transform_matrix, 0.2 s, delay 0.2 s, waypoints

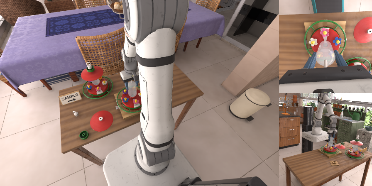R 439 -103 179, 0 0 -100, 7 100 0, 55. Base. Head -31 52. Camera -12 112 740, 53 -32 -79, -51 -86 0
matrix: -0.998 0.067 0.003 0.439 0.067 0.998 0.003 -0.103 -0.003 0.003 -1.000 0.179; gripper: 0.055
base: 0.000 0.000 0.000
head: -0.540 0.906

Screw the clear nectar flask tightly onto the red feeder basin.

matrix: -0.884 -0.468 0.008 0.439 -0.468 0.884 -0.001 -0.104 -0.007 -0.005 -1.000 0.178; gripper: 0.068
base: 0.001 0.000 0.000
head: -0.538 0.907
